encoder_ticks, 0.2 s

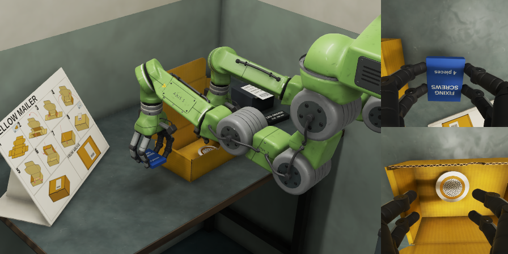R joints -17 18 60 23 39 -119 -34, 611 -38 889, 8 1 -100, -2 100 0, 80, tips 19 -48 146, 18 48 146, -18 45 146, -18 -48 146. L joints 4 13 73 19 48 -131 -45, 594 233 920, 0 0 -100, -1 100 0, 49, tips 18 33 146, 18 -32 146, -18 -32 146, -18 33 146. Torso joints 690. Base. Camera -513 1202 1876, 61 -61 -50, -70 -72 3
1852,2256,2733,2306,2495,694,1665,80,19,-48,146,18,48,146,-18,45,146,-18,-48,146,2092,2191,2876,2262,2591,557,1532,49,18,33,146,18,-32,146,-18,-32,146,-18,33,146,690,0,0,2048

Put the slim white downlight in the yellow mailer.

1892,2225,2838,2275,2541,611,1763,82,19,-48,146,18,50,147,-18,48,146,-18,-48,147,2092,2192,2875,2261,2591,558,1532,34,18,21,144,18,-14,143,-18,-15,143,-18,15,143,690,0,0,2048
